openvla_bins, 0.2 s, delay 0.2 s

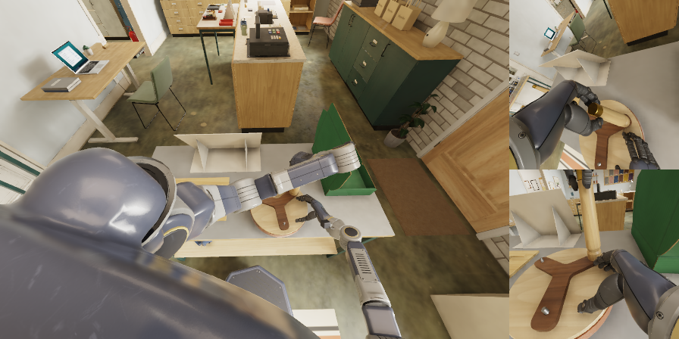R 204 183 783, -67 23 70, 16 -88 44, 88, tips 16 -5 125, 21 98 125, 4 99 125, -12 99 122, -28 99 105. L 186 9 691, 1 58 82, 63 63 -45, 22, tips 15 -27 124, 24 -66 126, 6 -63 125, -10 -41 66, -21 -39 60. Base. Head 32 54. Camera 827, -1 -58 -82

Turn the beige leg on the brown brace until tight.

128 128 128 128 128 128 236 128 128 128 128 128 128 128 128 128 128 128 128 128 128 128 127 128 128 128 172 191 5 127 137 133 129 126 129 129 125 130 128 128 126 128 127 127 128 128 128 128 128
